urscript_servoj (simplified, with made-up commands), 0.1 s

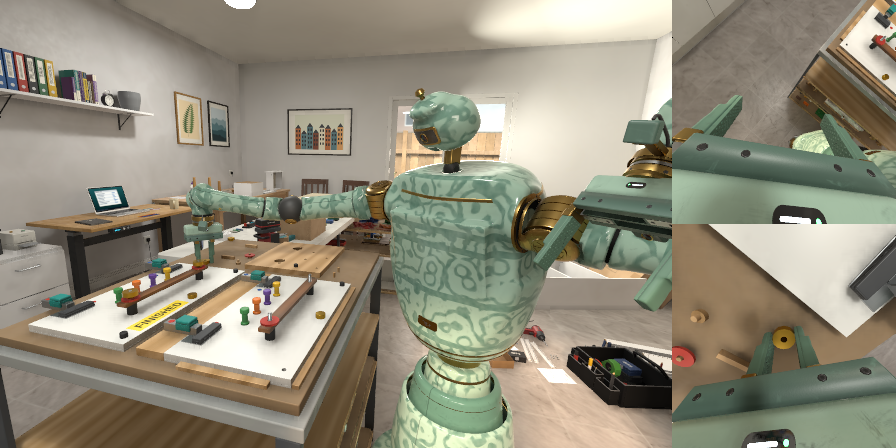R joints 81 56 -41 45 104 -126 -64, 549 -608 36, 0 0 -100, 100 -2 0, 29. L joints 149 100 -89 134 146 -115 55, 369 372 254, 54 -22 -81, -38 -92 -1, 110. Torso joints 227. Base. Camera 809 489 376, -57 -80 -20, -81 58 2
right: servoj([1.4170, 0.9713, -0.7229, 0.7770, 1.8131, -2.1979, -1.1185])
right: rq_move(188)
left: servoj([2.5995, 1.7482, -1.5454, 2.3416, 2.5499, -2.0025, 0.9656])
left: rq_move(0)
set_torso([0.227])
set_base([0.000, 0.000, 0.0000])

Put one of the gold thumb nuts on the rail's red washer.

right: servoj([1.4302, 0.9726, -0.7228, 0.7816, 1.8251, -2.2226, -1.1144])
right: rq_move(255)
set_base([0.000, 0.000, -0.0002])
